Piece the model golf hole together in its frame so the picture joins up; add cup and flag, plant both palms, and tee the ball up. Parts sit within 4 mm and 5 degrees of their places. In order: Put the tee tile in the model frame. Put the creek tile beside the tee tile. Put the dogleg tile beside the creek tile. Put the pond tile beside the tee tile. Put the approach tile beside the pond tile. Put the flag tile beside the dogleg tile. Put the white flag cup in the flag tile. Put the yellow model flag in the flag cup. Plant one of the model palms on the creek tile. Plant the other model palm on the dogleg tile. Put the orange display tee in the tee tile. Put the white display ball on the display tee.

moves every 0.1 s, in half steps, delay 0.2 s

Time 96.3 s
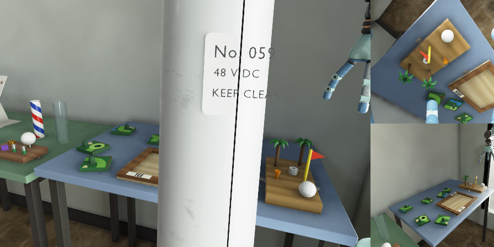C517 R605524398500600500400500501142t500418647i571541647m429541647e566434325

hold
B501501500
B502503500
B504506500
B507510500
B509513500
B511516500
B513519500
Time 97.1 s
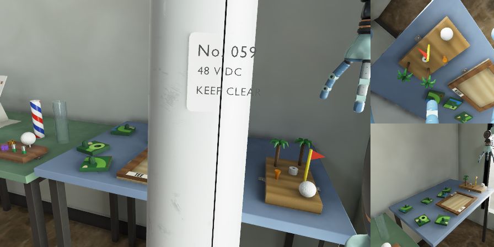C517 R602524400500600500400500501142t500418647i571541647m429541647e562434328

B515521500
B517523500
B519526500
B520529500
B521531500
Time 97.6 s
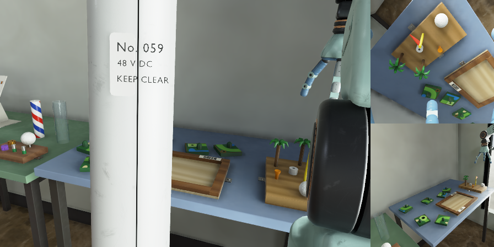C517 R591524408500600500400500501142t500418647i571541647m429541647e550434337

B523533500
B525534500
B525535500
B526537500
B527538500
